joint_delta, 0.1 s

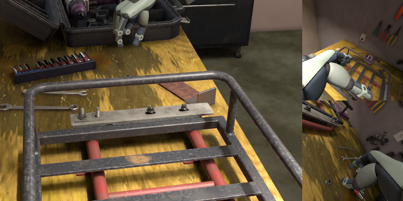R joints 135 2 -50 117 -56 18 -26, 491 -378 1013, 17 0 -98, 98 3 17, 17, tips 12 19 104, 13 60 105, 5 37 63, -8 34 55. L joints 157 49 66 103 57 -15 31, 516 158 1352, 33 -78 -53, -86 -48 17, 81, tips 13 10 103, 18 -89 104, 3 -89 105, -11 -90 102. Torso joints 757. Camera 1046 505 1470, -50 -71 -50, -83 56 2

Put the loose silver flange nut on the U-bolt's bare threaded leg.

R467469520486566498606501t501500500i500500500m500500500r500500500 L500500500500500500500500
